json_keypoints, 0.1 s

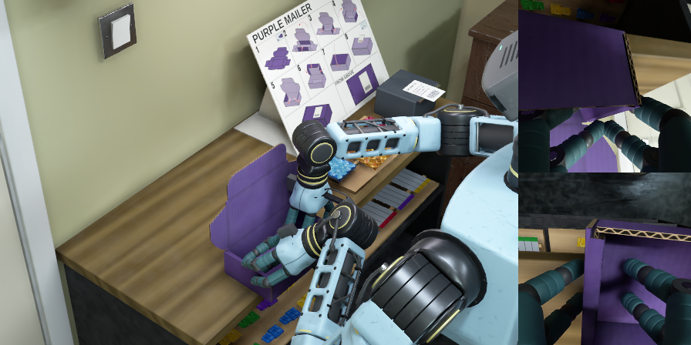R 468 -36 818, 0 0 -100, -15 99 0, 33, tips 18 -24 131, 19 25 131, -19 24 131, -19 -24 132. L 450 142 857, 68 37 -63, -39 91 11, 14, tips 18 14 130, 19 -16 130, -19 -6 130, -19 5 130. Base. Camera -275 907 1879, 54 -58 -61, -73 -69 1
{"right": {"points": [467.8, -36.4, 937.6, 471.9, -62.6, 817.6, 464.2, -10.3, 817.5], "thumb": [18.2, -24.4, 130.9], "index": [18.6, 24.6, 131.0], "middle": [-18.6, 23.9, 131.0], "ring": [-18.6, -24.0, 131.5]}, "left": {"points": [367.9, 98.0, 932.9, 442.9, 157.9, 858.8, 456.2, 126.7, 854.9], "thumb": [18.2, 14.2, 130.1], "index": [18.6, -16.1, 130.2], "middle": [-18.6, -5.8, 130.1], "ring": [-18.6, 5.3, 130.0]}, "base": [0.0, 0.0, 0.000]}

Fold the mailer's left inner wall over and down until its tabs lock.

{"right": {"points": [467.7, -35.0, 930.3, 471.9, -64.5, 810.9, 463.8, -9.9, 809.8], "thumb": [18.2, -23.8, 131.0], "index": [18.6, 26.7, 133.0], "middle": [-18.6, 27.4, 132.9], "ring": [-18.6, -24.0, 130.5]}, "left": {"points": [368.0, 99.8, 934.7, 446.0, 150.5, 858.3, 453.5, 132.0, 856.3], "thumb": [18.2, 12.2, 129.1], "index": [18.6, -13.1, 129.2], "middle": [-18.6, -2.8, 129.1], "ring": [-18.6, 2.3, 129.0]}}
